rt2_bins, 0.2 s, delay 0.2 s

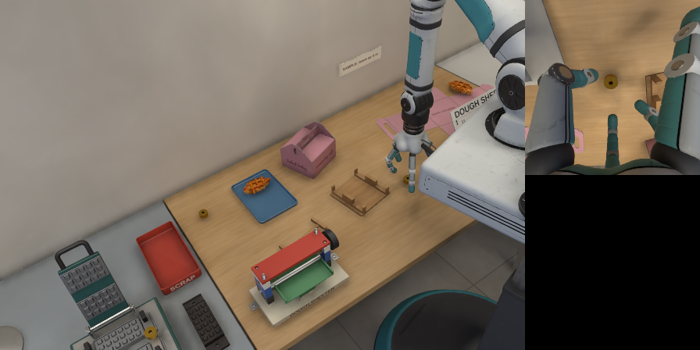R 376 -141 835, -1 0 -100, 95 31 0, 76, tips 0 -46 146, 112 -36 130, 27 37 146, -27 37 146, -113 -37 129. Base. Camera -137 824 1846, 58 -44 -69, -69 -71 -13

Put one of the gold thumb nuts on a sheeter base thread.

0 128 128 128 128 128 128 133 128 128 128 128 128 128 128 128 128 128 128 128 128 128 128 128 128 128
